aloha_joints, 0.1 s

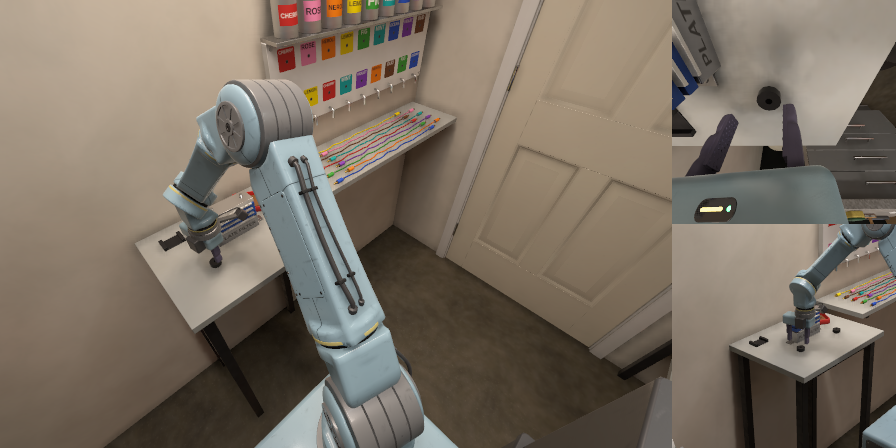R joints 17 37 23 105 -33 49 -97, 561 -2 48, 0 0 -100, -98 -21 0, 56. Torso joints 463. Base. Camera -1 128 635, 52 -50 -69, -70 -72 0
[0.290, 0.648, 0.402, 1.836, -0.584, 0.851, -1.696, 0.77, 0.463, 0.000, 0.000, 0.000]

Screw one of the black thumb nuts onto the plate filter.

[0.286, 0.663, 0.395, 1.836, -0.587, 0.833, -1.686, 0.55, 0.463, 0.000, 0.000, 0.000]
